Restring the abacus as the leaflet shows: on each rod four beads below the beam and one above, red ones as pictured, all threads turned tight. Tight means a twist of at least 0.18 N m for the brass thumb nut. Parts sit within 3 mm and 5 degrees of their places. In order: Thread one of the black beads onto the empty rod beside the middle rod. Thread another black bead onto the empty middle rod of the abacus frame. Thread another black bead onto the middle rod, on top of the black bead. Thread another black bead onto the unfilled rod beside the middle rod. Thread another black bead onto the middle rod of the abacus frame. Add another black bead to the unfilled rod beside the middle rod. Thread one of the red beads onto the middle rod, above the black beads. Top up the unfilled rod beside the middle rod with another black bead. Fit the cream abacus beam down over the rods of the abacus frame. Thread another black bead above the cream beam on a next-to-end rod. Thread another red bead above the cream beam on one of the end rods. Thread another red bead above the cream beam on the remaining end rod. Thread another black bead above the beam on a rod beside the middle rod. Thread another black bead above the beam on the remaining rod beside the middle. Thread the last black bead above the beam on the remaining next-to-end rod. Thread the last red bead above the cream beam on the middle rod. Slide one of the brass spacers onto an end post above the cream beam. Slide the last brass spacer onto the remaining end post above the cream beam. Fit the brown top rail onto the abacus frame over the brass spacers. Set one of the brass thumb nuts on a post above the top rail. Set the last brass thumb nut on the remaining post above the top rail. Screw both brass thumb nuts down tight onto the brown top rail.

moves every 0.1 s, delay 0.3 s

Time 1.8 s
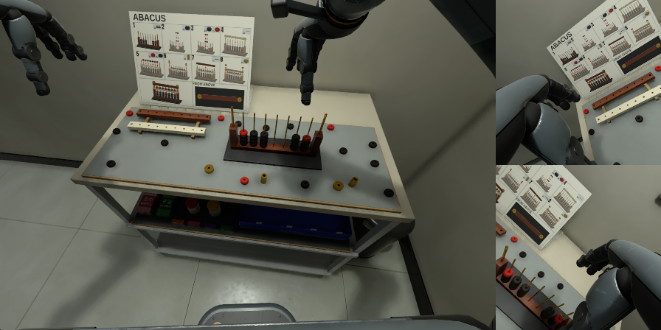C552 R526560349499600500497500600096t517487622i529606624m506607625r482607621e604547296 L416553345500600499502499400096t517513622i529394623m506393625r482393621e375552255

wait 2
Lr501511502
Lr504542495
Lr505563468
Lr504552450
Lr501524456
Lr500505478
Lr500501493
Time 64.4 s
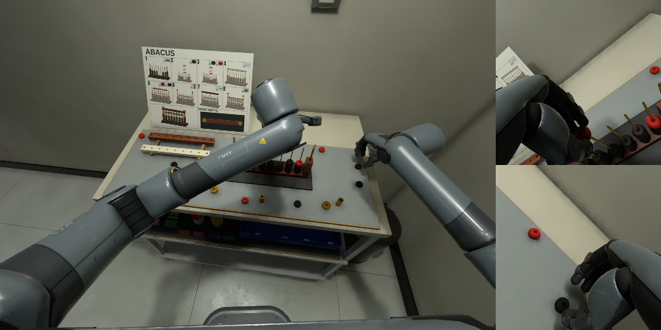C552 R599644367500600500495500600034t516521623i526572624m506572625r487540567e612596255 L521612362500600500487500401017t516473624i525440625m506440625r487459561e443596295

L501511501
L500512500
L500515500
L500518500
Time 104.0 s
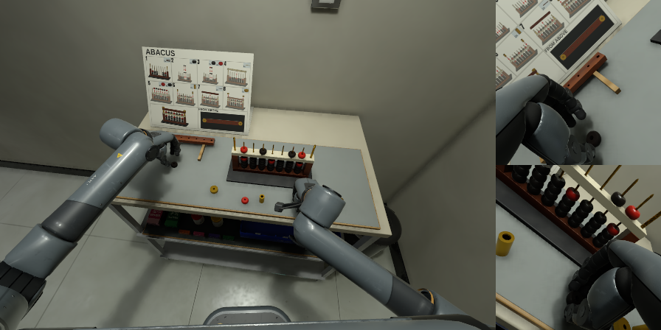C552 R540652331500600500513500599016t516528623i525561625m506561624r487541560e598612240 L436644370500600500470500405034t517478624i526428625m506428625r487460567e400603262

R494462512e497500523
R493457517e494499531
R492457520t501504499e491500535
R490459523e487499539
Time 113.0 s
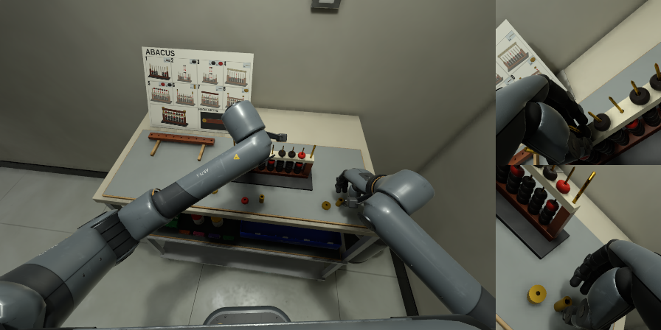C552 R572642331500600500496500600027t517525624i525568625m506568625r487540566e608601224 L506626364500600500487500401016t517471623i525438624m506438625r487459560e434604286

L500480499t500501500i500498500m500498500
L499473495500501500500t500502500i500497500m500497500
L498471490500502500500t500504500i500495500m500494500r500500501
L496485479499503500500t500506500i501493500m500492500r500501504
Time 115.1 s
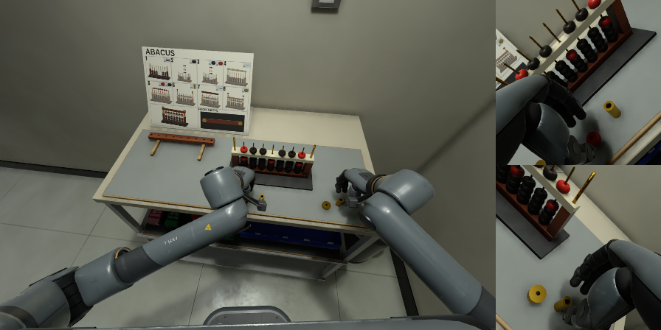C552 R572641331500600500496500600027t517525624i525568625m506568625r487540566e608601224 L499644333500600500470500405034t517478624i526428624m506428625r487460566e417614262

L499518499t500496500i500504500m500506500e499501496
L500513500t500496500i500504500m500506500
L500508500t500496500i500504500m500506499
Lt501500500i500504500m500504499
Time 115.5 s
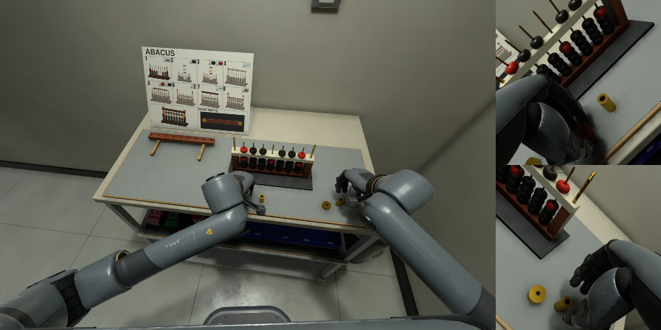C552 R572641331500600500496500600027t517525624i525568625m506568625r487540566e608601224 L499650333500600500470500405021t517472624i525433624m506436625r487460566e416614261

Lt501498499i500501500m500502499
Lt501495498i500501499m500503498r500500499
Lt501494499m500503499r500500497
Lm500502499
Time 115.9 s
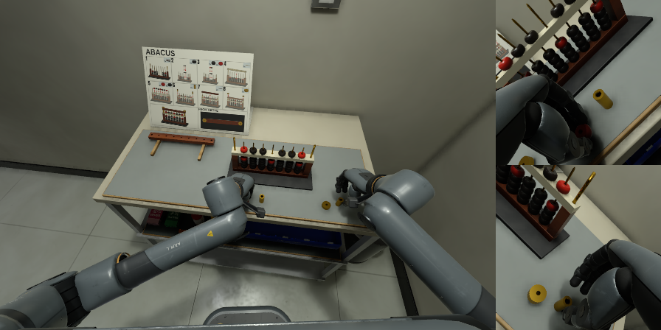C552 R572641331500600500496500600027t517525624i525568625m506568625r487540566e608601224 L499652333500600500470500405016t516471624i525436625m506440625r487460566e416614261

L500504500r500500497
hold
Li500502500m500503499r500499498
hold
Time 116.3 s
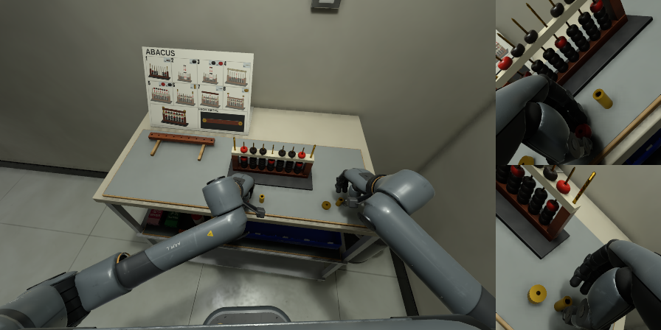C552 R572641331500600500496500600027t517525624i525568625m506568625r487540566e608601224 L499652333500600500470500405016t516470624i525435624m506440625r487460563e416614261

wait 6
L500503500
L500495501
L502485502500499500500
L506470507501498500500
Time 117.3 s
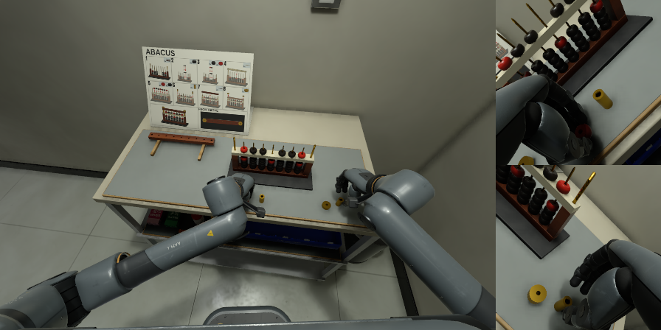C552 R572641331500600500496500600027t517525624i525568625m506568625r487540566e608601224 L499652333500600500470500405016t516470624i525436624m506440625r487459561e417614261

L510460512501497500500
L513457516500496500500
L515456519500495500500e523491531
L516459521499495500500e525489533
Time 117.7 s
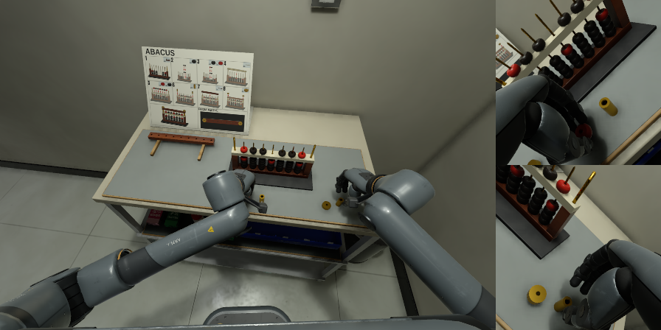C552 R572641331500600500496500600027t517525624i525568625m506568625r487540566e608601224 L500646334500600500471500404016t517470624i525435625m506440625r487459561e418614263

L518462524500495500500e528487532
L521467527500496500500e530485531
L523470529500496500500e531482530
L523475530500496500500e524476531
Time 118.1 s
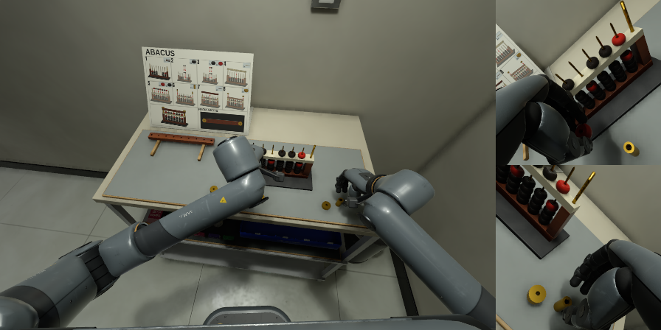C552 R572642331500600500496500600027t517525624i525568625m506568625r487540566e608601224 L506627343500600500478500403016t517470624i525435625m506440625r487459561e428611275

L522480529501496500500e514468533
L516490521501497500500e506473525
L509498513e501485513
L503501505501499499500e499494505
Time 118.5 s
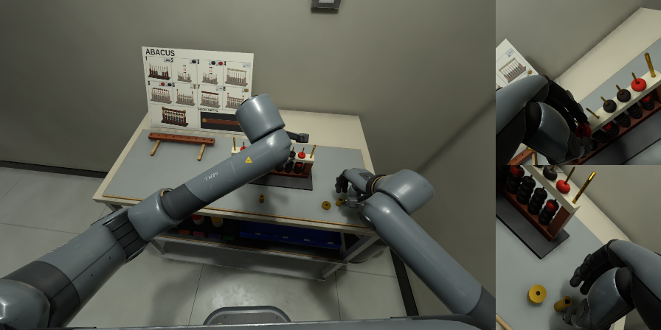C552 R572642331500600500496500600027t517525624i525568625m506568625r487540566e608601224 L516614355500600499484499401016t517470624i525435625m506440625r487459561e440602289

L500501501
Lt499495498m500502499r500500499
hold
L500501500
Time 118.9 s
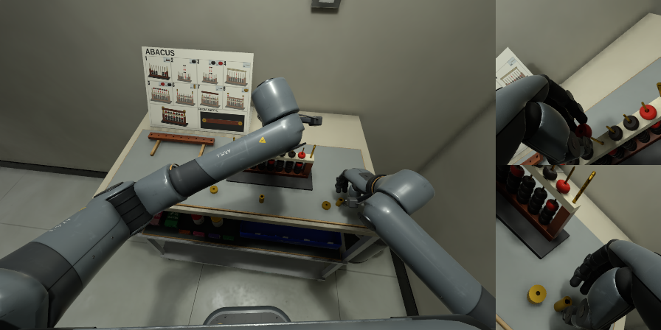C552 R572642331500600500496500600027t517525624i525568625m506568625r487540566e608601224 L521612361499600500487499401016t517470624i525435625m506440625r487459561e442594296

L499504500
L498508500
L498511500
L499512500t501496499
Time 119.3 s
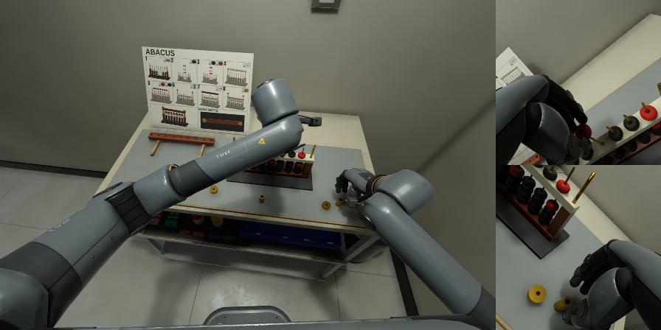C552 R572642331500600500496500600027t517525624i525568625m506568625r487540566e608601224 L521612362500600500487500401016t516470623i525435625m506439625r487459561e442594296

L500515500
L500518500
L500519500
L500518500
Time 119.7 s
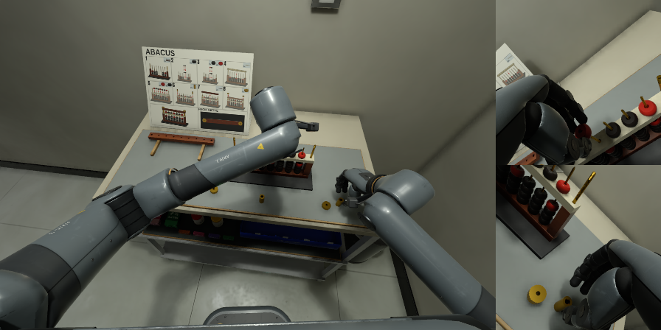C552 R572642331500600500496500600027t517525624i525568625m506568625r487540566e608601224 L520617362500600500487500401016t516470623i525435625m506439625r487459560e441596295

L500511499
hold
hold
hold
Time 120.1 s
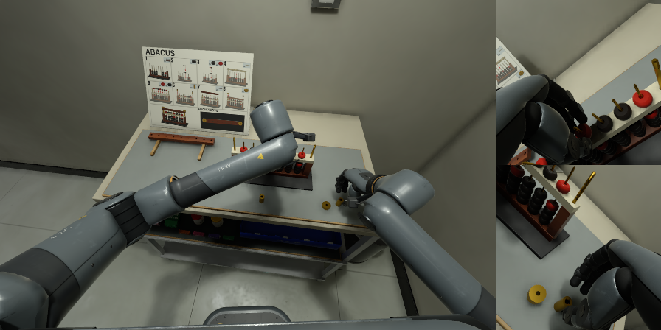C552 R572642331500600500496500600027t517525624i525568625m506568625r487540566e608601224 L521624362500600500487500401016t516470623i525435625m506439625r487459560e441598293

L500499500t500498500i500501500m500501500
L500497500t500501500i500501500m500501500
L500490500i500499500m500499500
L500482500500501500500t500502500i500498500m500498500
L499474497t500502500i500497500m500497500
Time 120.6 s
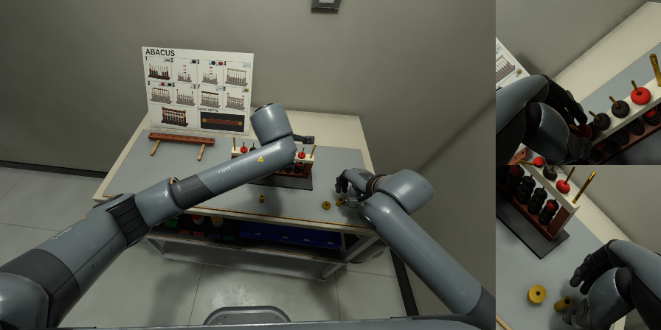C552 R572642331500600500496500600027t517525624i525568625m506568625r487540566e608601224 L521625361500600500487500401016t516470623i525435625m506439625r487459560e440599293

L498472492500502500500t500503500i500497500m500495500r500500501
L495484481499503500500m500494500r500501503
L492500472500504500500t501501500r500501505e484508491
L489515466500505500500t501501500e478514484
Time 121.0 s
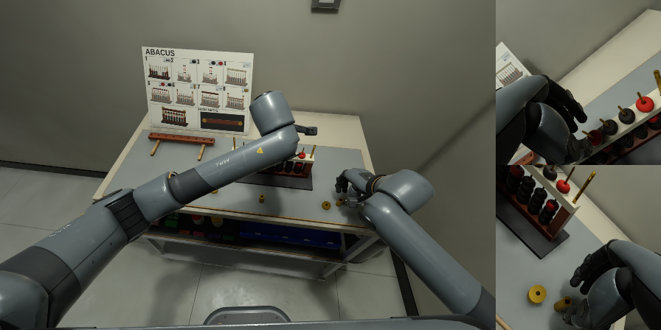C552 R572642331500600500496500600027t517525624i525568625m506568625r487540566e608601224 L520616361500600500486500401021t516472623i525433625m506437625r487459560e441597294

L489526464500505501500r500500503e477517479
L490534467499505501500e478517476
L492537472499505500500e479514476
L493539476499505500500
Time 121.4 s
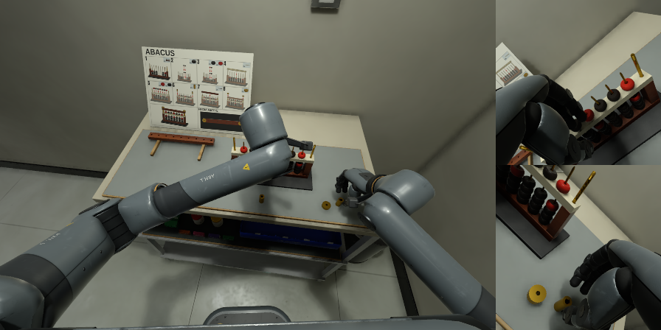C552 R572641331500600500496500600027t517525624i525568625m506568625r487540566e608601224 L517618348500600501480501402026t517474623i525432625m506432625r487460565e434600291

L494536480500505500500
L496529486
L498519492500502500500
L500510496
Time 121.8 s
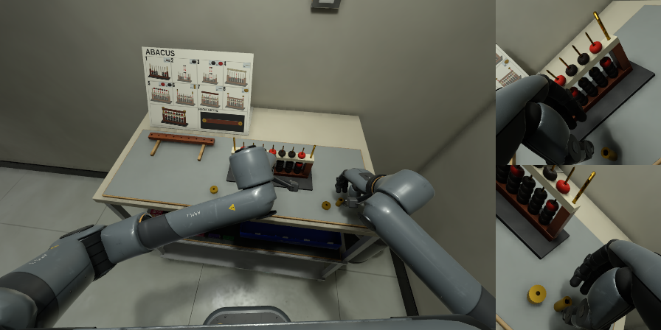C552 R572642331500600500495500600027t517525624i525568625m506568625r487540566e608601224 L513634336500600500472500404026t517474623i525432625m506431625r487460566e425607280

L500504499
hold
hold
L500505500t500498501i500503500m500504500
